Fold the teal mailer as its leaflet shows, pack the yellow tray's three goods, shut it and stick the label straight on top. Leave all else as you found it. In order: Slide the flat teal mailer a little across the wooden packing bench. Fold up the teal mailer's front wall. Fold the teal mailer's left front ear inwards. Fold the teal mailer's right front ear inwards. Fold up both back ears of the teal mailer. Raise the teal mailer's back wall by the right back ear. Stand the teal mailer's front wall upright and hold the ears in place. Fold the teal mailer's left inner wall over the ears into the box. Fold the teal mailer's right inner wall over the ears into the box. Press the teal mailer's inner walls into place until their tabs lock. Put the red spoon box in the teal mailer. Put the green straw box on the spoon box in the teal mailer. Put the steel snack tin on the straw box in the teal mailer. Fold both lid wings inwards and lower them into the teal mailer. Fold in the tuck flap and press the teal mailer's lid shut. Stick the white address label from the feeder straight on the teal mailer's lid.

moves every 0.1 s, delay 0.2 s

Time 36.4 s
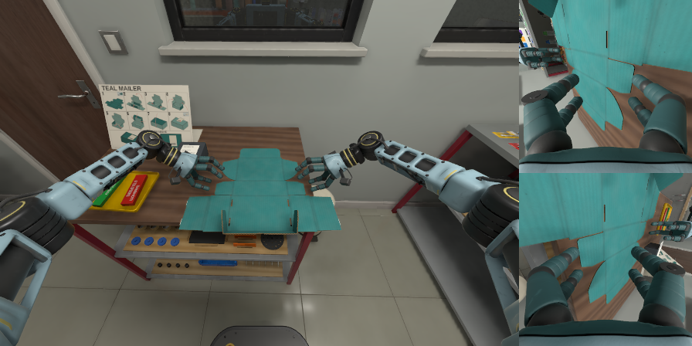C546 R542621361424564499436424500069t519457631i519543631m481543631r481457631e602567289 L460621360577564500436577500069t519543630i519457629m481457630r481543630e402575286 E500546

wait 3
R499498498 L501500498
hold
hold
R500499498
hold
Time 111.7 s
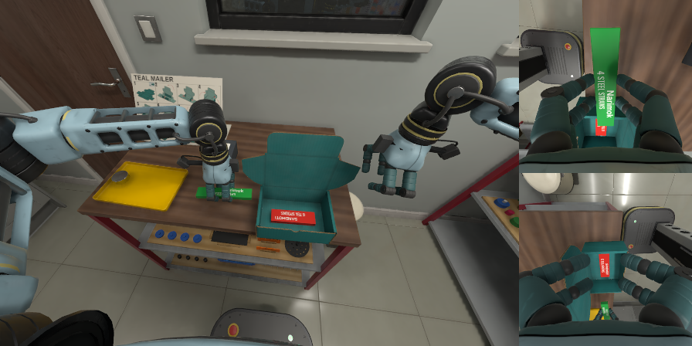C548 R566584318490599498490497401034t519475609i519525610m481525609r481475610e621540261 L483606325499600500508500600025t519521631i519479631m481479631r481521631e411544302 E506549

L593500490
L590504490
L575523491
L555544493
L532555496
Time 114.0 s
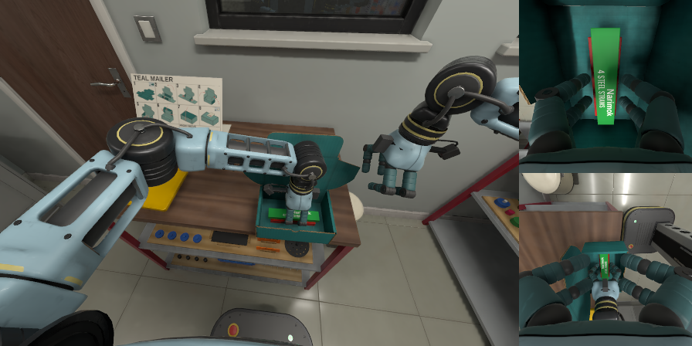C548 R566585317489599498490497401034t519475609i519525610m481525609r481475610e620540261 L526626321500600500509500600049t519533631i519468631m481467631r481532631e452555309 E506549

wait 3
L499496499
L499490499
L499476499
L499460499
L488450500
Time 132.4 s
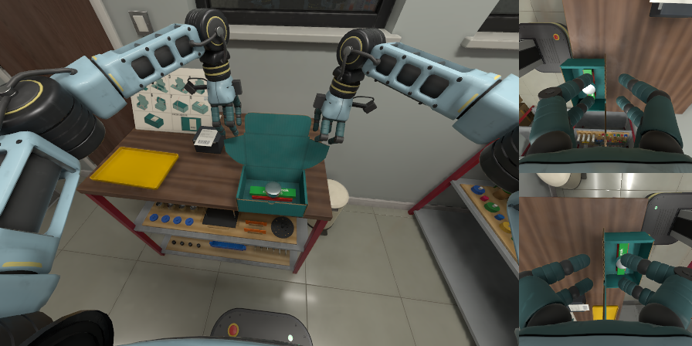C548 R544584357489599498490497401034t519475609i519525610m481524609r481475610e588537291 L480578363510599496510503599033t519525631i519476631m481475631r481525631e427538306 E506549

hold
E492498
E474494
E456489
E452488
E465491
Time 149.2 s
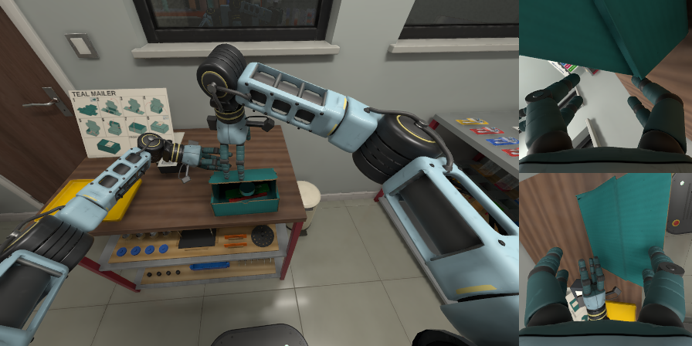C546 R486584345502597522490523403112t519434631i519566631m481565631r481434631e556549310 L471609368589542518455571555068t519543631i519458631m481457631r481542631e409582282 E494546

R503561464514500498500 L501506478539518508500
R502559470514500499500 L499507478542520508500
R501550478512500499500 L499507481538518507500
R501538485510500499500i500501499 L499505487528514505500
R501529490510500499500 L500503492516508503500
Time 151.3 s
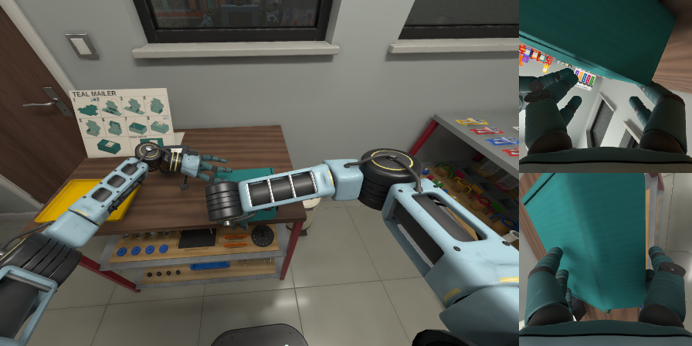C546 R487619333506585553491553416112t519434631i519566631m481568630r481434631e560564310 L471610362589542518462545581075t518546631i519455631m481456631r481545631e405585277 E494546

R500473516486500502500m500492503 L501497508477489496500
R500476520485501502500m500490504 L501499504485493497500t500496501
R499481524487501502500m500488505
R499486525489501502500m500487505 L502500499496498499500t501495501
R498492525m500486506 Lt501494501
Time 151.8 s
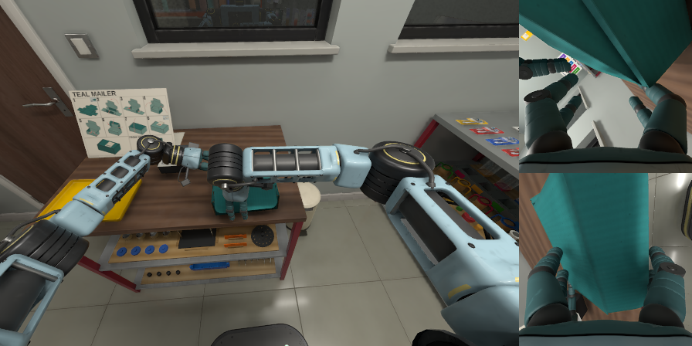C546 R487610339504593537492537407112t519434631i519566631m481571629r481434631e561560310 L471609366589542518456569558076t518548631i519455631m481455631r481545631e408582281 E494546

R499496523m500487505 L502500497500500500500
R499499520m500488504 L502500496503501500500t501494500
R500500516 L502500495504502501500
R500500510 L502500496504502501500t501495500
Rm500493502 L502501496
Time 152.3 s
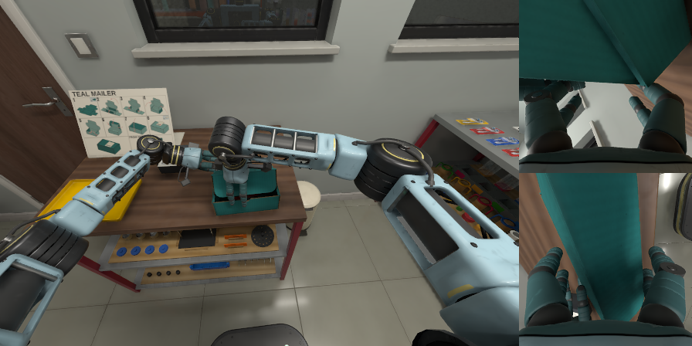C546 R486609347503595531491531405112t519434631i519566631m481563632r481434631e559559310 L471609366589542518456568558074t519545631i519455631m481455631r481545631e407582280 E494546

Rm500493502
R500498501m500493502
Rm500494502 Lt500499500
hold
Lt500500501
R501498502499499501500 L502503497t500501500i500501501
R503498505499496501500 L502506497
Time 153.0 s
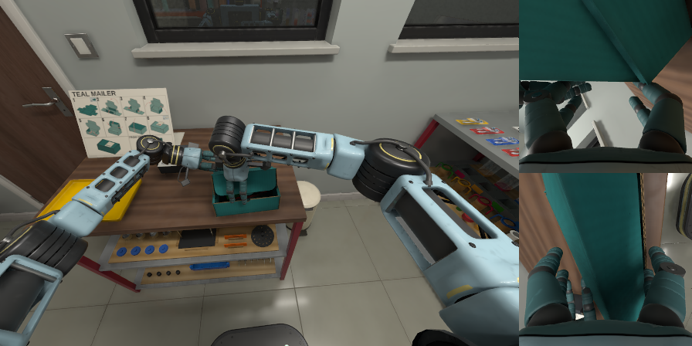C546 R486609348503595532491532406112t519434631i519566631m481565631r481434631e558559310 L471609366589542518456567559072t519543631i519455631m481455631r481545631e407583280 E494546

R504498507499495500500m500494502 L502510497
L502514497t500501500
L502516497
R502498501500500501500m500492503 L502516498i500506501
R501498500500500501500 L502516498i500509501
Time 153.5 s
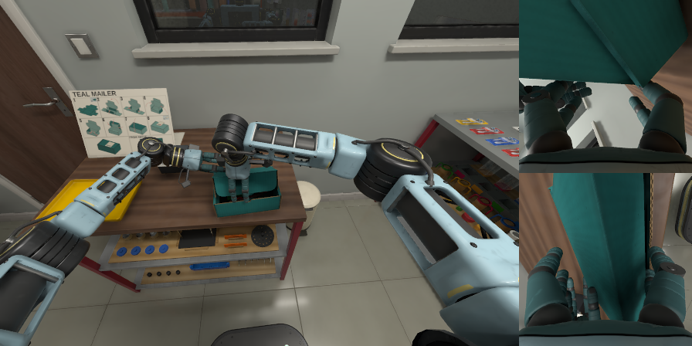C546 R487609350502595531496531405112t519434631i519566631m481567631r481434631e559559310 L471611366589542518457568559080t519544631i519448631m481455631r481545631e408583280 E494546

R501498498 L502515499502500501500i500512501
R502497495 L502513499i500507502m500502500r500499500
R503495490 L501512500t500496500i500511502m500507500r500493500
R503494490 L501510500t500492500i500517502m500513500r500487500
R502495492 Li500519502
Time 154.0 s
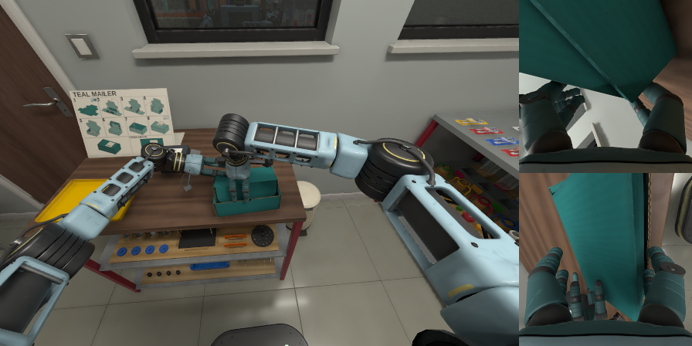C545 R487609349502595532496532405112t519434631i519566631m481566631r481434631e560559311 L471616365589541518457568560085t519544631i519443630m481457631r481543631e409585281 E494546

L502505499t500494499
Rm500499500 Lt500497500i500515502m500501500r500499500
Rm500504498 Lt500499500i500513501m500497500r500503500
Rm500506498 Li500511501m500496500r500505500
R501496499500499500500 Lt501500500i500510501m500496500
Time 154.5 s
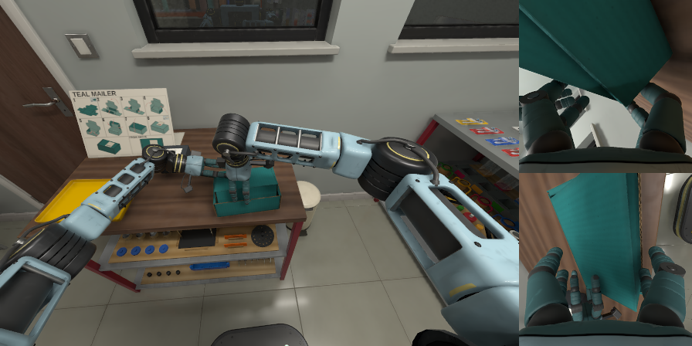C546 R488607347501595531496531405112t519434631i519566631m481561633r481434631e561559310 L471617366589542518457567560078t518539631i519445630m481467631r481534631e410585280 E494546

R501480500498495500500 Lt500502500i500509501m500495500r500505500
R502465504496490500500 Lt500506500i500508501m500491500r500508500
R503468519495485500500 Lt500508500i500507501m500489500r500510500
R503486532494483500500 L501501499
R503514532496487500500 L496491502i500509502
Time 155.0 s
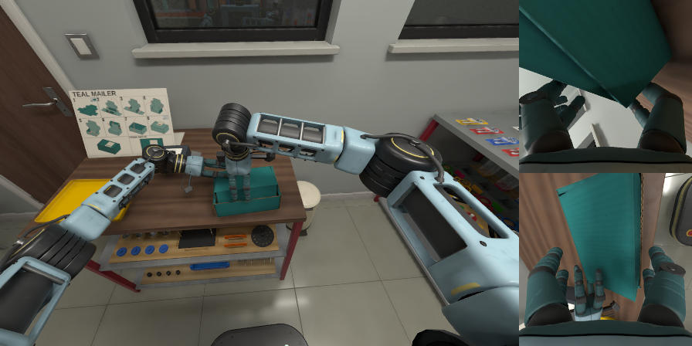C546 R488600349499596528504528404112t519434631i519566631m481566631r481434631e561555311 L471617365589542518457567560084t518545631i519445630m481457631r481543631e410585280 E494546

R502535523498492500500 L488479503i500510502
R502539511 L471466500i500510501
R502532505 L455458493i500502500
R501519501m500497501 L439461485i500499500
Ri500497501m500496501 L431468480i500497500r500501500
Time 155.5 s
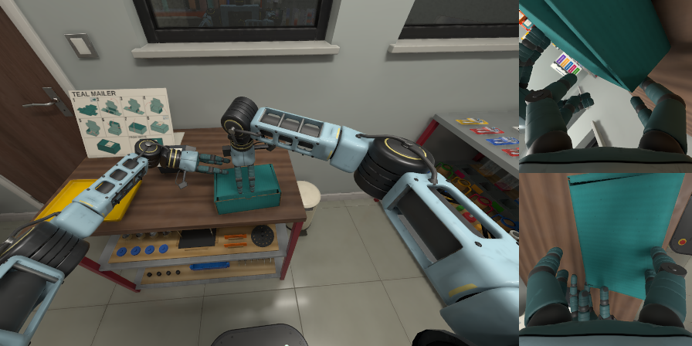C546 R488609357496597524515524404112t519434631i519568630m481569630r481434631e559559310 L464609366589542518456567560077t518548631i519455631m481453631r481547631e405582279 E494546

R501498500 L435476481
R501490500i500497501m500495501 L447483484
R501489500i500497502m500496502 L467489490
Ri500500501m500499500 L484494494
R501496498500500500500i500501500m500501500
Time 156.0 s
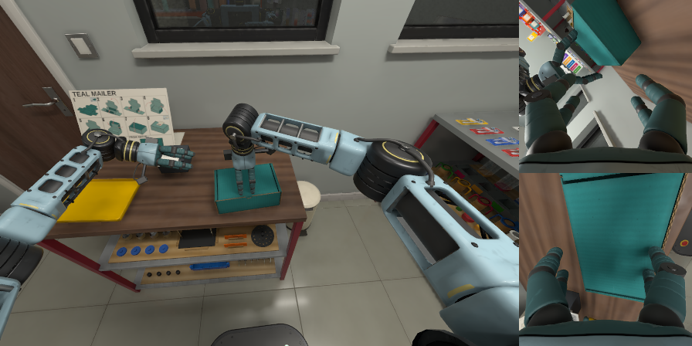C546 R488609357496597524515525404112t519434631i519565631m481564631r481434631e559559310 L441599359589542519456566560080t518548631i519452631m481453631r481548631e395577272 E494546

hold
Rm500502500
Rm500501500
R503493500t500512500i500488500m500488500r500512500 Lt500488500i500511500m500511500r500489500
R508482503498500500500m500488500r500513500 Lm500512500
R523479511497499500500t500511500i500489500m500489500r500512500 Lt500488500i500511500m500511500r500489500
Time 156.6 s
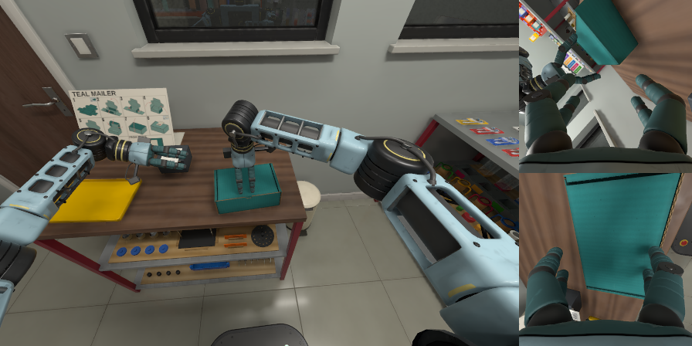C546 R488608357496597524515525404112t519435631i519566631m481566631r481435631e559559310 L439599359589542518456567560079t518548631i519452631m481453631r481548631e394577272 E494546

R546487523495499499500t500511499i500490499m500490499r500511499 Lt500488500i500511500m500512500r500489500
R567498534495499499500t500511496i500490499m500490499r500511497 Lt500488500i500512500m500512500r500488500
R580505540494499499500t500512490i500490495m500489495r500512491 Lt500493500i500512500m500512500r500488500
R578507539495499499500t500517483i500488488m500488488r500516485 Lt500495500i500506500m500506500r500494500
R566506532495499499500t500514485i500483482m500483482r500515484 Lt500499499i500502499m500502499r500498499
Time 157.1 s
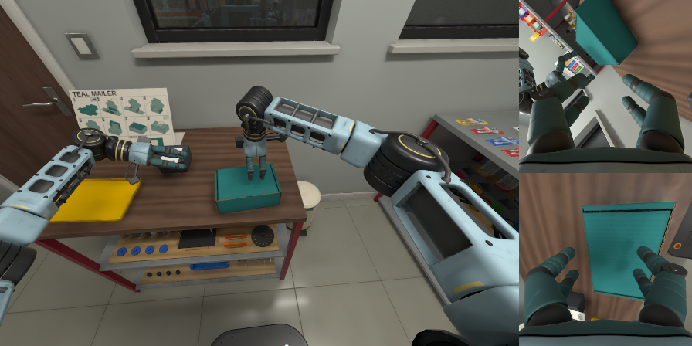C546 R502604365497598519517520403075t519456629i519547631m481547631r481455630e568557310 L439599359589542518456567560041t518527631i519470632m481471631r481530632e394577272 E494546

R546504523t500505494r500505493 Lt500494499i500508498m500508498r500492498
R526502512t500502497i500495494m500495494r500505494 Lt501500500i500502500m500501500r500498500
R512501505t500501499i500501500m500501500r500501499 Lt500496499i500507498m500507498r500493498
Rt500504498i500498501m500498501r500505498 Lt500501501i500499501m500498501r500501501
Rt500501500i500499499m500500499r500500499
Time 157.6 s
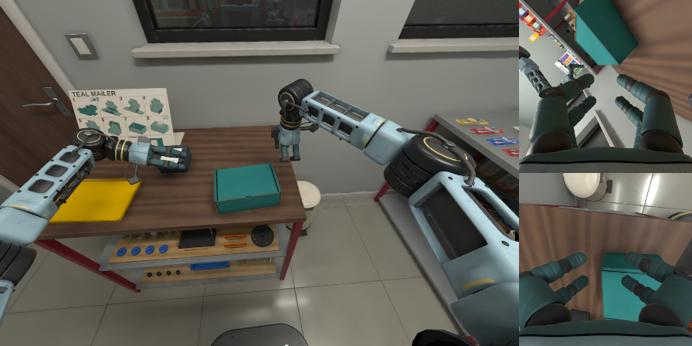C546 R523606376497599514518514403043t519471613i519530615m481530614r481470614e573557309 L439599359589542518456566560029t519523631i519478631m481478631r481522631e394577272 E494546

Rt500502499i500495498m500495498r500504498 Lm500497501
Rt500504498i500492496m500492496r500507497 Li500499500r500501500
Rt500499500i500501500m500501500r500499500 L501499500500499500500
Ri500502499m500502499r500498500 L502500504500495499500
L504500510500490498500
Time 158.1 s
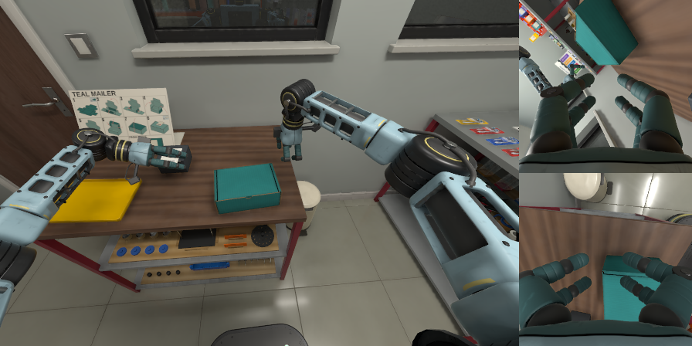C546 R523606376498599514518514403034t519475611i519525613m481525613r481475612e573557309 L439599359589542518456567560030t519524631i519477631m481477631r481523631e394577272 E494546

L505500517500483496500e495502493
L506500522499477494500e492502490
L505500526499471491500e489502485
L503500528498466487500e489505483
L500500527497462483500e487503479
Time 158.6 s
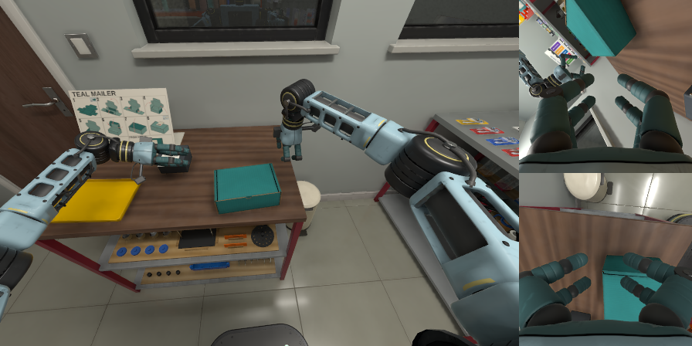C546 R523606376498599514518514403040t519472612i519528613m481528612r481472612e573557309 L441599365586538534449569551030t519524631i519477631m481477631r481523631e392578268 E494546

L494501522496459480500e486503477
L488503516495457477500e486502476
L482506507494456474500e486502475
L476510499493455472500
L470514489493456472500
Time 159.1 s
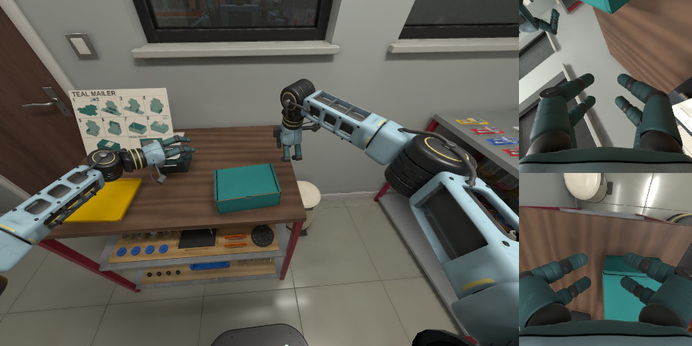C546 R523606376498599514518514403040t519472612i519528613m481528612r481472612e573557309 L439599376565523573448583520030t519524631i519477631m481477631r481523631e386578260 E494546

R501499499 L466518480493457473500e489499477
L465520473494460476500e491499479
L466520469495464479500e492497482
L470518468496469482500e494497485
L475516471497475486500e495498488
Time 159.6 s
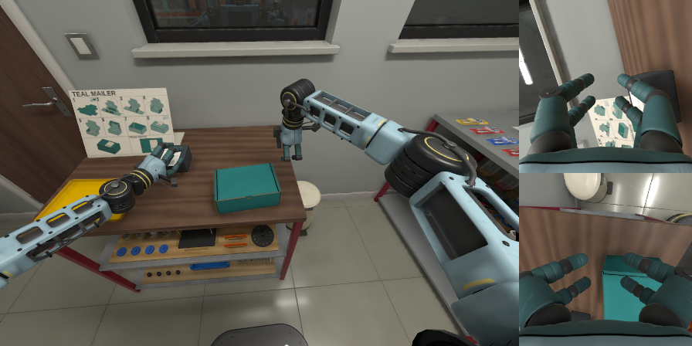C546 R523606376498599514518514403040t519472612i519528613m481528612r481472612e573557309 L426605371521515597480597489030t519524631i519477631m481477631r481523631e382577250 E494546

L481511476498481490500e497499492
L488508484498488494500
L494503491499493497500
hold
hold
